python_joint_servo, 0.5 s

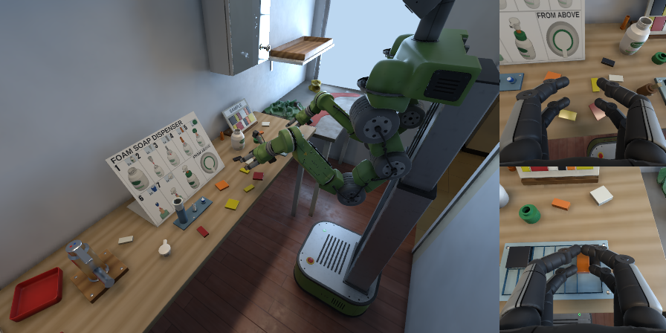R joints -6 -41 59 106 28 -102 127, 490 -173 66, 63 0 -77, 0 -100 0, 0, tips 18 -9 143, 18 5 142, -18 17 146, -18 -16 146. L joints 24 -33 51 119 59 -114 109, 471 270 131, 73 -8 -68, -9 -100 1, 40, tips 18 28 146, 18 -28 147, -18 -29 147, -18 28 146. Torso joints 660. Base. Camera 43 888 712, 44 -64 -63, -83 -55 -2
right.servo_j([-0.100, -0.711, 1.029, 1.842, 0.487, -1.778, 2.210])
right.gripper.move(0.000)
right.move_thumb(0.018, -0.009, 0.143)
right.move_index(0.018, 0.005, 0.142)
right.move_middle(-0.018, 0.017, 0.146)
right.move_ring(-0.018, -0.016, 0.146)
left.servo_j([0.414, -0.584, 0.883, 2.085, 1.031, -1.995, 1.896])
left.gripper.move(0.040)
left.move_thumb(0.018, 0.028, 0.146)
left.move_index(0.018, -0.028, 0.147)
left.move_middle(-0.018, -0.029, 0.147)
left.move_ring(-0.018, 0.028, 0.146)
torso.move(0.660)
base.move(0.000, 0.000, 0.000)

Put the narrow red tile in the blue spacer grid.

right.servo_j([-0.101, -0.709, 1.030, 1.839, 0.486, -1.781, 2.210])
right.move_index(0.018, 0.004, 0.141)
right.move_middle(-0.018, 0.005, 0.141)
right.move_ring(-0.018, -0.005, 0.141)
left.servo_j([0.918, -0.390, 0.951, 1.731, 1.468, -2.141, 1.596])
left.move_index(0.018, -0.028, 0.146)
left.move_middle(-0.018, -0.028, 0.146)
